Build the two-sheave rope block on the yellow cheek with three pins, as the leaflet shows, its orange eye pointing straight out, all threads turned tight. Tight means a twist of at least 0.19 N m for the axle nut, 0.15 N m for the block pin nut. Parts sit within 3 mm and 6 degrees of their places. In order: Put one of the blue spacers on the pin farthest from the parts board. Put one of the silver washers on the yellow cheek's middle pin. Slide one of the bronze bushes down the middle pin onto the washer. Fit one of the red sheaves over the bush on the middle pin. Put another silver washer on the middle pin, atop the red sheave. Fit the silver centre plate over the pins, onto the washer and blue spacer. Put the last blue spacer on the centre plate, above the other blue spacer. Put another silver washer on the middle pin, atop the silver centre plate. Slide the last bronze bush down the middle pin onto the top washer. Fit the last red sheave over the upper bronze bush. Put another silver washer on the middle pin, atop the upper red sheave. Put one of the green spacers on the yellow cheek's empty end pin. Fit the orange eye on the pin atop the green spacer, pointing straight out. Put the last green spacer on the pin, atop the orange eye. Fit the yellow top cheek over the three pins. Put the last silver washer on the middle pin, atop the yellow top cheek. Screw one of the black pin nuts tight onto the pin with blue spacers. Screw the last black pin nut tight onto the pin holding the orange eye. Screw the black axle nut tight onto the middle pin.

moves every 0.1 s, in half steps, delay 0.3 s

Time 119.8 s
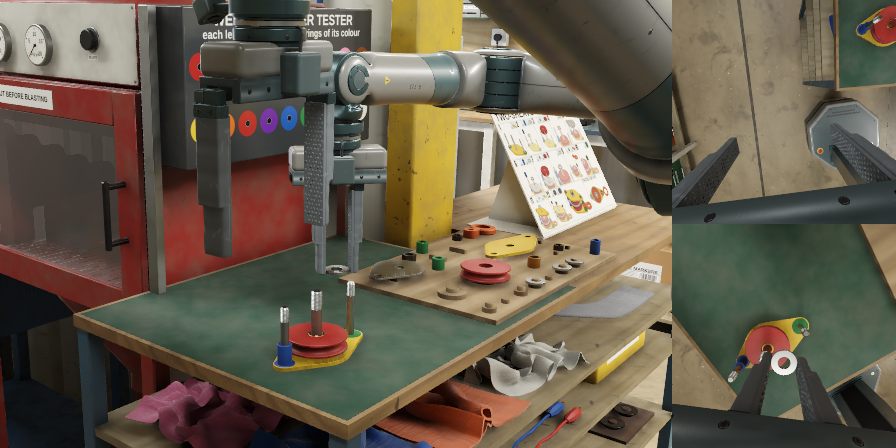C514 R499588527501600500598499520035e562524582 L488549434500600500556500583128e517477354

hold
hold
hold
R502508502
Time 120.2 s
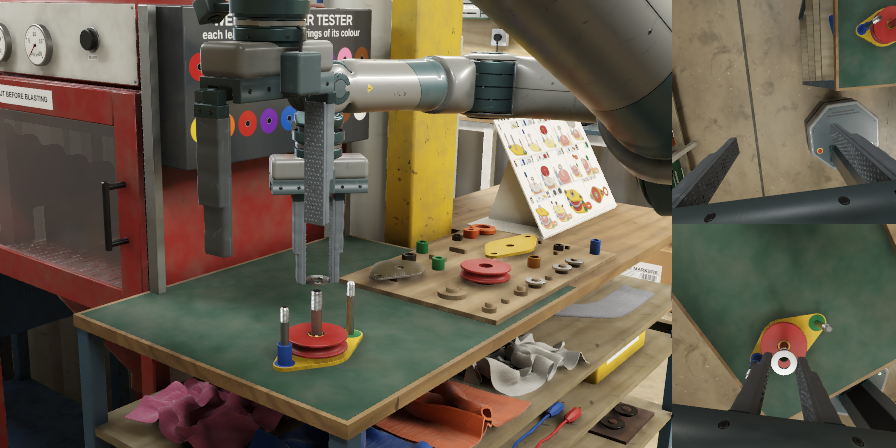C514 R495590525500600500598500520035e560525580 L488549434500600500556500583128e517477354

R504516503
R504524503
R504526501
R504534501
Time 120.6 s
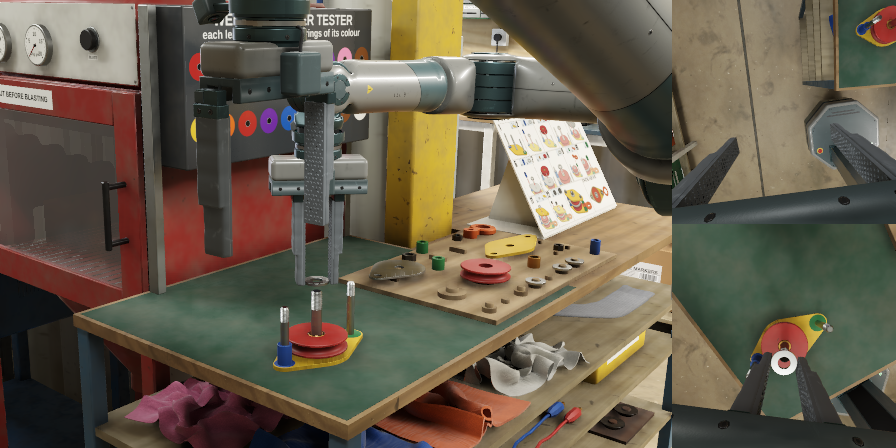C514 R495591525500600500598500520035e560525580 L488549434500600500556500583128e517477354

R504546501
R504560501
R502568500
R502562500
